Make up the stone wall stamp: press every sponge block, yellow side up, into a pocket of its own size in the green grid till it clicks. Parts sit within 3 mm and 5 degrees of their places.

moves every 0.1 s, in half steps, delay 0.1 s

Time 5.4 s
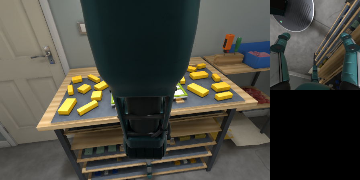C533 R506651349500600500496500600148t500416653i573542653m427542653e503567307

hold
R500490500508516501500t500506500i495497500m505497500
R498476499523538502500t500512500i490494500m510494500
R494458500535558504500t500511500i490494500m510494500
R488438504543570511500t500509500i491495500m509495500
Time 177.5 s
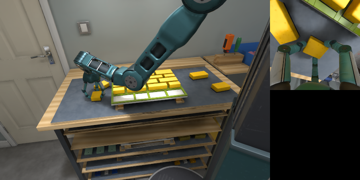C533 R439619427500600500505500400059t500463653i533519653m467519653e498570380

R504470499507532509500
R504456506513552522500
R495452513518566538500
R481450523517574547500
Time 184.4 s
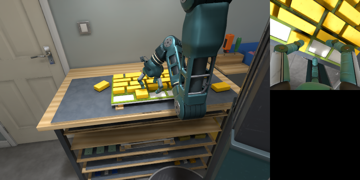C533 R520603421495597524600505503079t500451653i541524653m459524653e543586354

R605490574507532505500t500490499
R606498577506528502500
R606502577503522499500
R607500575501518498500
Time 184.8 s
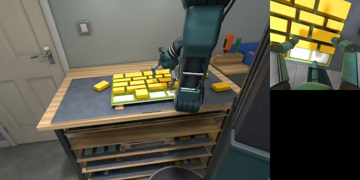C533 R543601436497595530598509481105t500439652i553530653m448530653e546585367

R607498575499514497500
R606500577498510495500
R604502576498506495500
R606502577497506497500
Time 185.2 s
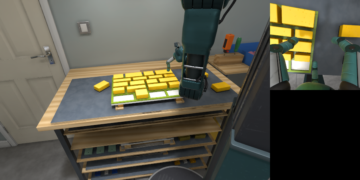C533 R566601453501596529596507472106t500439652i553531653m447530653e557581384

R604508576494504498500
R603514574492502499500
R589520564489502502500
R574522554483502505500
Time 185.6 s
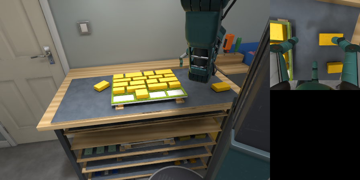C533 R588603468501597523595506470106t500439652i553531653m447530653e571569400

R560526547483500507500
R542530532488500504500
R523528519493500502500
R508516507
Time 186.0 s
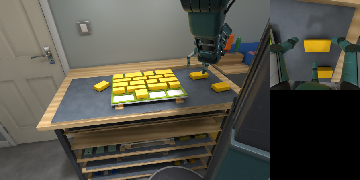C533 R599609477497599512595507469106t500439652i553531653m447530653e580557410

hold
R498500499
hold
hold
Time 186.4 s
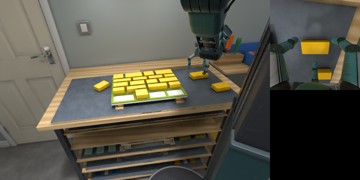C533 R600610477497599512595506469106t500439652i553531653m447530653e580557411

R499530502t500507501i497498500m503498500
R499556502t500513501i492496500m508495500
R498550499t500513500i491495500m510494500
R500528500t500507500i490494500m510494500
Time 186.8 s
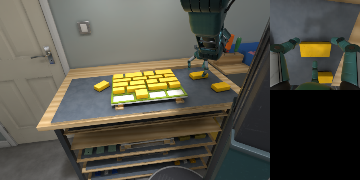C533 R600618477497599512595506469092t500448653i548528653m452528653e580556411

R500512500t500503500i490494500m510494500
R500504500t500507500i490494500m510494500
Rt500512500i489494500m511494500
Rt500513499i489494499m500500499
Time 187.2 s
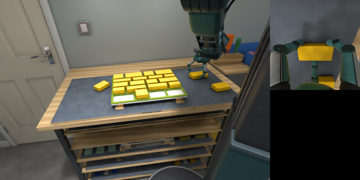C533 R600620477497599512595506469073t500455653i539522653m461523653e581556411

Rt500502499i497499499m504498499
R498496499t500502498i495497498m509495498
R488466493500502500500t500502498i496498498m512493498
R473436486
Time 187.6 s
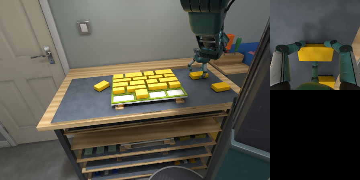C533 R600619477497599512595506469068t500459652i534520652m459524653e579558410

R448426473502504501500
R425430460502506501500
R405444451501508503500
R394458447503510503500
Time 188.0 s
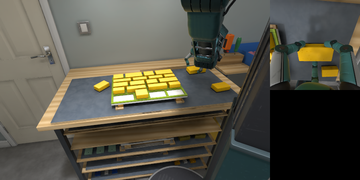C533 R587604471498599514594507465067t500460652i534520652m459523653e570569402

R387474442502512505500
R385484441502512505500
R383494441502512505500
R384498439502512505500
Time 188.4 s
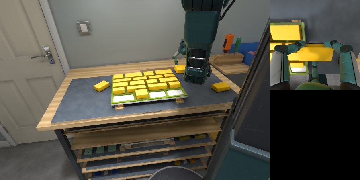C533 R564599459497599517590510457067t500460652i534520652m459523653e556579388

R386500439502510505500
R387500442505510504500
R387500442505508504500
R385500441505504504500
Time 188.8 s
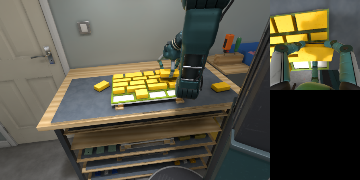C533 R539599446496598520586513451067t500460652i534520652m459523653e545585372

R385500441
R387500442503498503500
R387502442505496504500
R387502442506494502500
